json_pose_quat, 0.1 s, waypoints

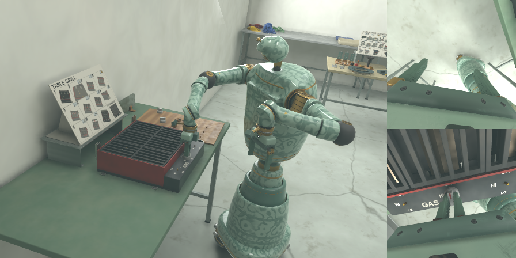R 545 56 97, 0 1 -100, -64 -76 0, 11. L 384 400 234, 1 0 -100, 1 -100 0, 110. Base. Camera 1174 1434 925, -39 -82 -42, -92 38 10
{"right": {"position": [0.545, 0.056, 0.097], "rotation": [0.003, -0.939, 0.343, 0.002], "gripper": 0.011}, "left": {"position": [0.384, 0.400, 0.234], "rotation": [0.002, -1.000, -0.003, -0.004], "gripper": 0.110}, "base": [0.000, 0.000, 0.000]}

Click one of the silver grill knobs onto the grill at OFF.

{"right": {"position": [0.545, 0.056, 0.091], "rotation": [0.005, -0.940, 0.341, -0.001], "gripper": 0.000}, "left": {"position": [0.385, 0.400, 0.234], "rotation": [0.002, -1.000, -0.003, -0.003]}}
